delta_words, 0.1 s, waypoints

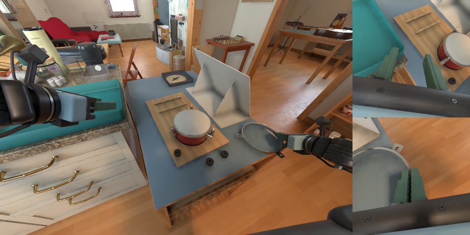R 467 427 331, -1 61 79, 100 0 1, 3. L -206 206 272, 26 58 77, 95 0 -32, 43. Base. Head -8 44. Camera 455, 0 69 72, 100 0 0

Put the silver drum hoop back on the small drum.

R left 8 up 78 tipaway 0 close 3 L right 0 ccw 1 B500500500 E499500
